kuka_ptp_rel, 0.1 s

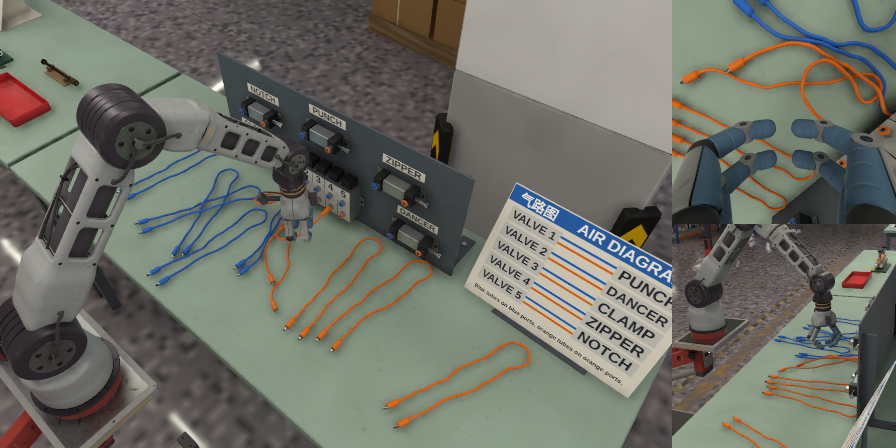R joints 9 35 100 -4 43 -44, 861 -99 105, 5 -5 -100, 79 61 1, 14, tips 19 -15 131, 18 15 130, -18 16 130, -18 -16 131. Torso joints 402. Base. Camera 278 -740 1089, 50 45 -74, 65 -76 -2

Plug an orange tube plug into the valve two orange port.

PTP_REL {A1 1.72, A2 -0.90, A3 1.38, A4 -0.03, A5 0.29, A6 10.31}
GRIP(14.5)
